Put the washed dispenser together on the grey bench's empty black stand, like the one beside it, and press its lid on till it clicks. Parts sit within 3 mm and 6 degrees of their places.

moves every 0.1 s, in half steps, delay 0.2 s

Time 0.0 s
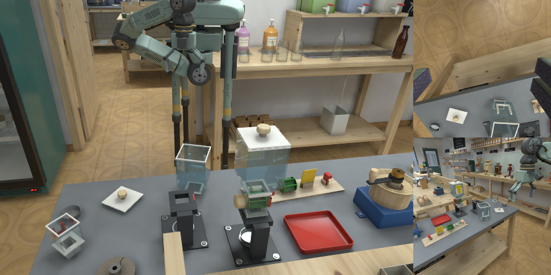C529 R477583524500600500599500489120e411559573

hold
B503500500
B512501500
B526502500
B539503500
B549504500
B557505500
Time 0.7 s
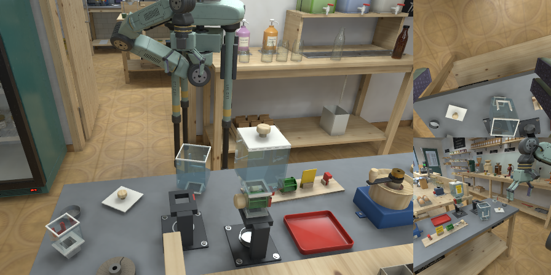C529 R477583515500600500599500489120e411559563

B563506500
B566506501
B568506501
B565505500
B559504500
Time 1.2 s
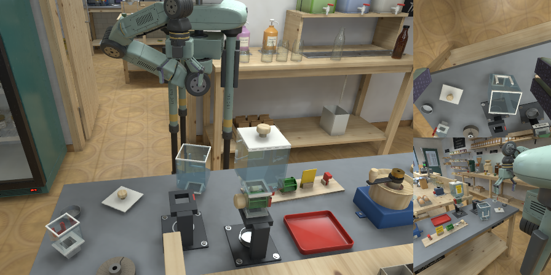C529 R477583482500600500599500490120e410559530

B554504500
B543504500
B532503500
B519501500
hold
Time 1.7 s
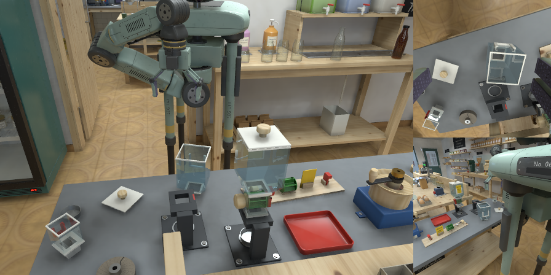C529 R476583457500600500599500489120e410559508

hold
hold
hold
hold
hold
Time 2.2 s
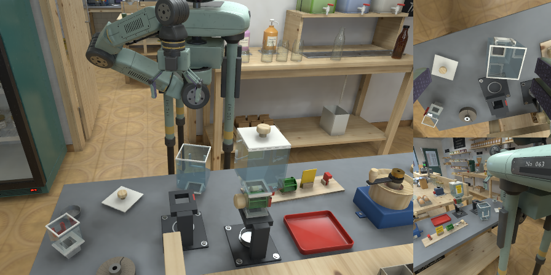C529 R476583455500600500599500490120e409559503

hold
R481514477500504500464
R459528450500510500500
R444540430500512500500
R439544423500514500500e488528489
R436544420500514500500e491526487
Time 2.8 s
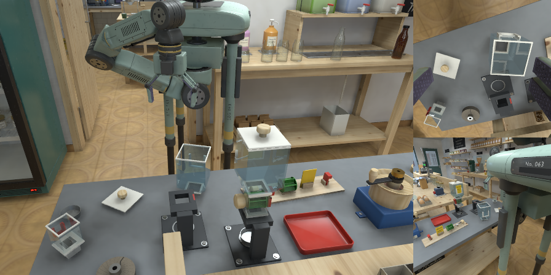C529 R472586450500600500599500486114e408561502

R434544419498516501500e494526484
R433546417498516501500e495528478
R433546417498514501500e498522477
R433546417498514501500e506496485
R434546419498514501500e509492482
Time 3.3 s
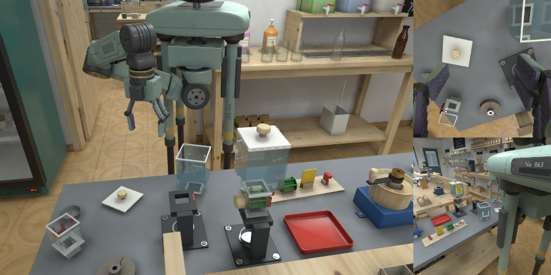C529 R454598427500600501596500472084e406570496

R434544419498516501500e507506471
R434546417498516501500
R434546417498514501500
R434546417498514501500
R434546417498516501500
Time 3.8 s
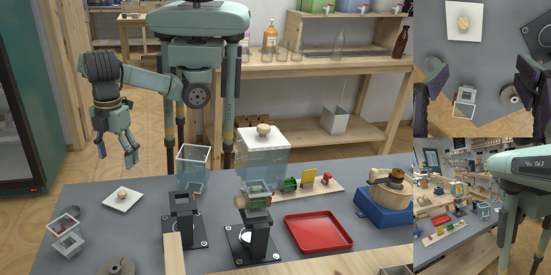C529 R438609409500600501592500461084e408571490

R436546420498516501500
R434546417498514501500
R436546420498514501500
R444538428500512502500
R456530445500510502500
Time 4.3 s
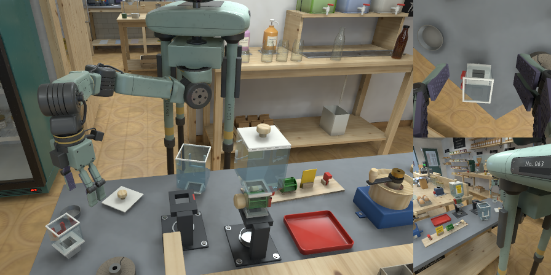C529 R422621388501600501586500449084e413578476

R475516467498506501500
R491506487
hold
hold
R502514500500500500492
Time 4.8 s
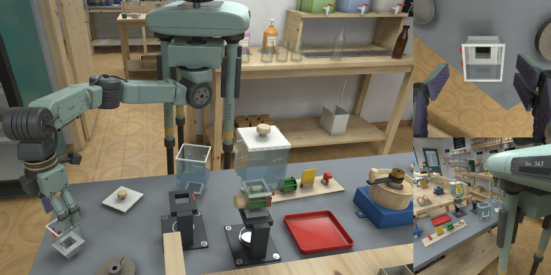C529 R412627376501600501582500443084e419582465

R504528501
R504538501
R502532499
R500520500
hold
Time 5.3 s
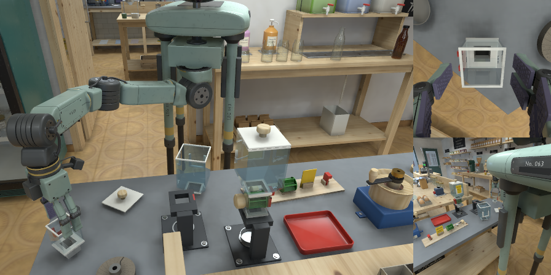C529 R413633376500600500582500443076e418585465

R500500500
R500500500500500500473
hold
R500500500
hold
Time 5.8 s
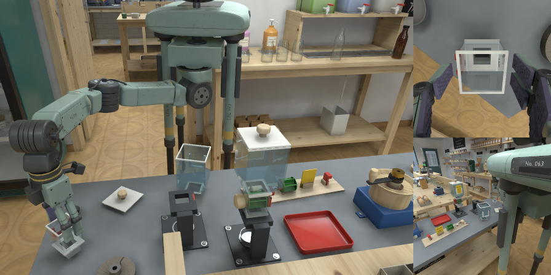C529 R413634376500600500582500443074e418585465

hold
hold
hold
R500500500500500500492
hold
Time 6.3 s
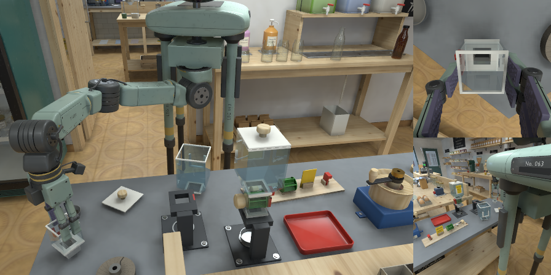C529 R413634376500600500582500443055e418585465

hold
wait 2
R504470501500502500500
R510442502500510500500
R529430507500530502500
R544440513500550500500
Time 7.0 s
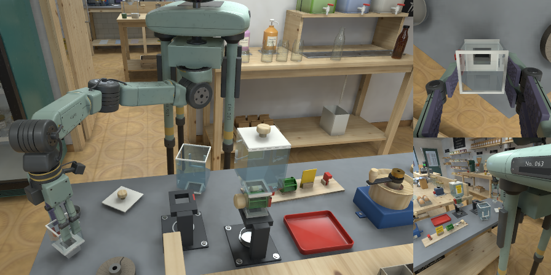C529 R413631376500600500581500442055e419582465

R556448516500562500500
R558452517500562498500
R560454517500562500500
R562454518500564498500
R563456518500566498500
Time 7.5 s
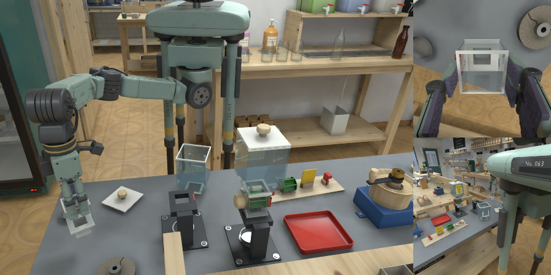C529 R426616380500600500547500412055e419574468

R563460518500564498500
R565462519500564500500
R567464521500564500500
R565470521500562500500
R569472520500564498500
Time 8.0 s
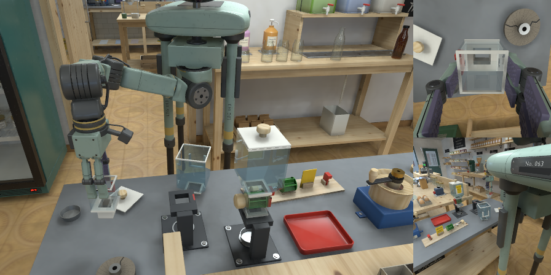C529 R440607384500600500496500400055e421567470

R569476520500564498500
R573478521500564498500e514486495
R571484520500562500500e512494493
R573488521500564498500e510504486
R575492521500564500500e514496487
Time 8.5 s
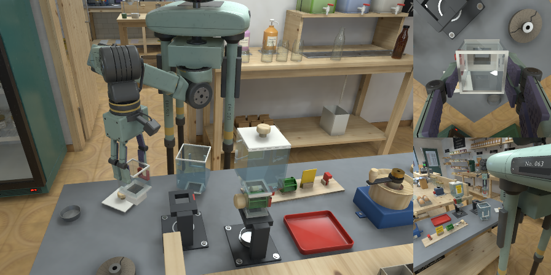C529 R458600389499600500444499417055e425560471

R573496521500564500500e512500485
R571500520500562500500e515502483
R567508519500558498500e514498487
R548524514500542498500e508498492
R529534509500526498500
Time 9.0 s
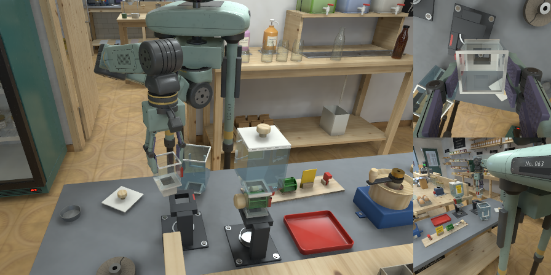C529 R477598395499600499408499461055e428560467

R512528503
R502512500500504500500
hold
hold
R500508500
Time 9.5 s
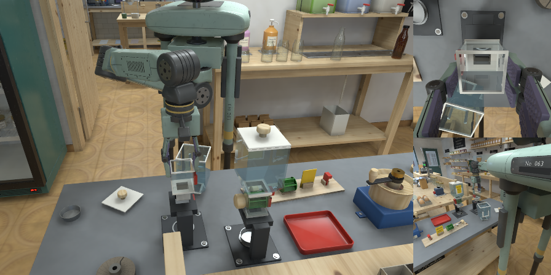C529 R484604397499600500402499482055e429560466

R500518500
R500528500
R500532500
R500534500
R500532500
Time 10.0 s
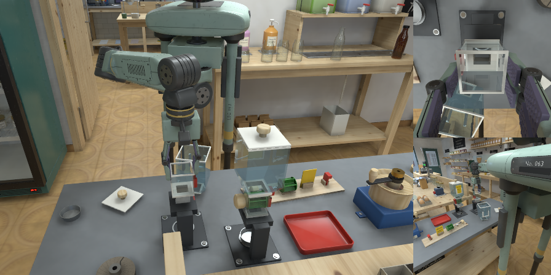C529 R484607397499600500402499482055e428561466

R500520500
hold
hold
R500500500500500500515
hold
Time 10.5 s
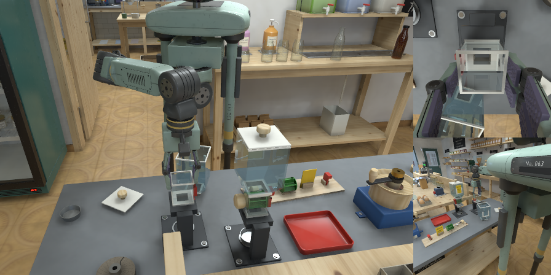C529 R484613397499600500402499482055e427564465

hold
hold
hold
hold
hold
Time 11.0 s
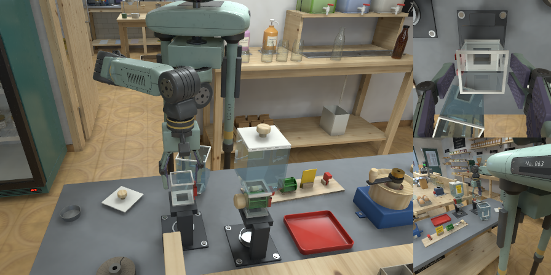C529 R484613397499600500402499482070e427564465

hold
R500470500
R503442503500498500478
R523428522498484500500e507496498
R544436546496468499500e501506496
R563450560494458499500
R574462564493452496500
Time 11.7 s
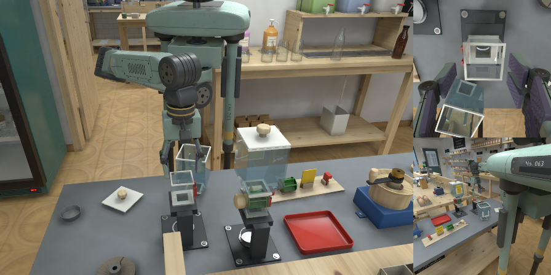C529 R486604398500600499403499478063e428562466

R581478564493452496500
R586490559495452495500
R593502555495450495500
R593514549495450495500
R594526545498450493500
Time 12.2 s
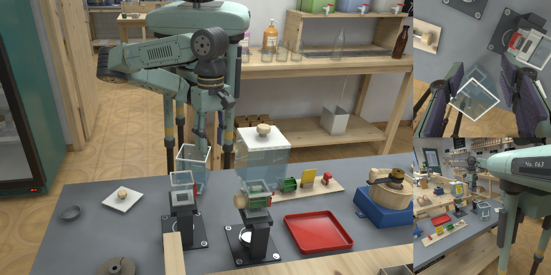C529 R505595414504600493420499441048e430561464

R595534541498452493500
R592542536498452493500
R592548534496452491500
R589552531498452491500
R587556531498452491500
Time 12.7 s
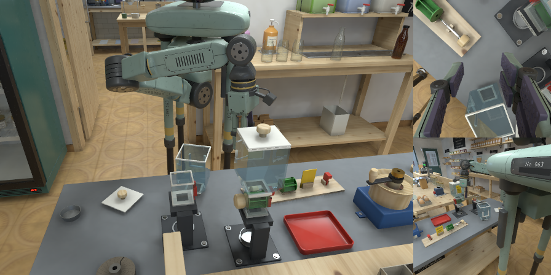C529 R529602425511599493453499412048e439566454

R587560532500450492500
R585562532500450492500
R579560530500452492500
R576560532501454490500
R567554529500460492500
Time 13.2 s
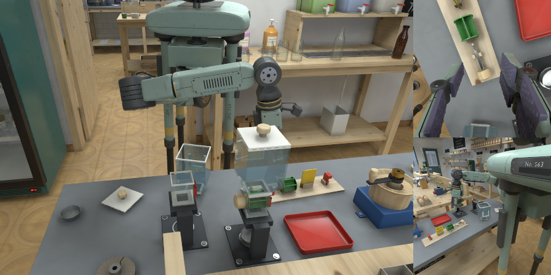C529 R552617434520598499495500400048e452576442

R551542525500468494500
R530522514501482496500
R509506504
R500500500
hold
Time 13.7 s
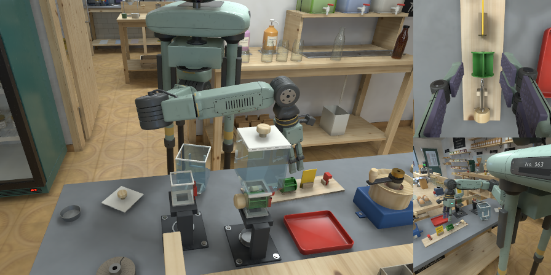C529 R567629440525597507527500404048e463585436

R500504498500500500465
R499520498e497518497
R497538497500502500500
R496548499
R498546500
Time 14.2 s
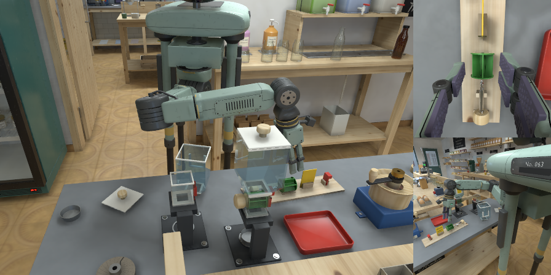C529 R567630440525597507527500404041e463587436

R500544500
R500536500
R500522500
hold
hold
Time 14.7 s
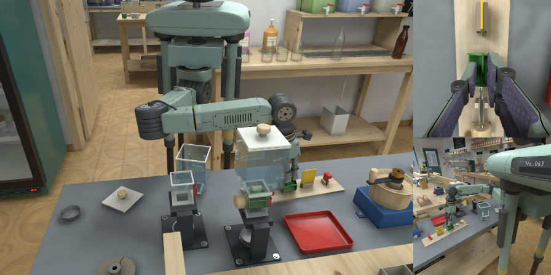C529 R567642440525597507526500403013e461593435

R500500500500500500487
hold
hold
hold
hold
